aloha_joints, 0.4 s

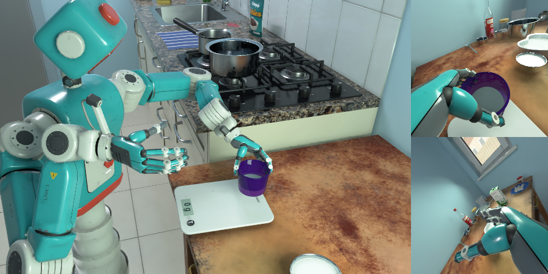R joints 54 32 -10 144 33 -86 129, 358 -90 329, 55 83 7, 83 -54 -13, 63, tips 10 -8 81, 14 69 82, 3 70 83, -8 70 80, -19 69 68. L joints 65 71 -64 127 38 -59 112, 395 166 115, 36 -53 -77, -83 -55 0, 63, tips 10 8 81, 14 -71 80, 3 -69 82, -8 -67 80, -19 -66 69. Torso joints 296. Camera 636 -474 616, -43 74 -51, 87 49 -1
[1.142, 1.243, -1.115, 2.217, 0.664, -1.033, 1.952, 1.00, 0.010, 0.008, 0.081, 0.014, -0.071, 0.080, 0.003, -0.069, 0.082, -0.008, -0.067, 0.080, -0.019, -0.066, 0.069, 0.948, 0.556, -0.168, 2.518, 0.581, -1.496, 2.249, 1.00, 0.010, -0.008, 0.081, 0.014, 0.069, 0.082, 0.003, 0.070, 0.083, -0.008, 0.070, 0.080, -0.019, 0.069, 0.068, 0.296]

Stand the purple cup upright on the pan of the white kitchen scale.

[1.014, 1.365, -1.154, 2.400, 0.582, -0.867, 1.939, 0.85, 0.008, 0.000, 0.082, 0.013, -0.064, 0.082, 0.003, -0.056, 0.082, -0.007, -0.059, 0.081, -0.019, -0.067, 0.069, 0.947, 0.555, -0.169, 2.515, 0.579, -1.494, 2.248, 1.00, 0.010, -0.008, 0.081, 0.014, 0.069, 0.082, 0.003, 0.070, 0.083, -0.008, 0.070, 0.080, -0.019, 0.069, 0.068, 0.296]
